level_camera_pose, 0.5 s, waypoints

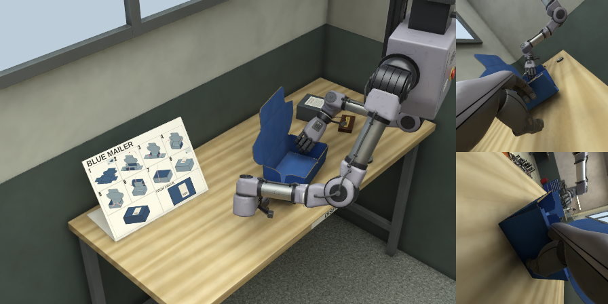R 302 1422 2025, -46 87 15, -38 -4 -92, 4, tips 15 44 122, 22 64 124, 5 63 124, -12 63 121, -32 65 109. L 136 1385 1652, 21 87 44, -38 49 -79, 43, tips 15 -18 125, 23 -75 125, 5 -77 125, -13 -76 121, -34 -77 110. Base. Camera 1451, -1 58 82, 100 1 0
R576856756454587515462496408004t500500500i500500500m500500500r500500500l500500500 L534846663521587544462549421043t500500500i500500500m500500500r500500500l500500500 B500500500

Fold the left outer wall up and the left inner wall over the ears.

R576858755452586516462497407000t503520490i499493498m500497499r500499499 L543839679529573562467568434043m500501501
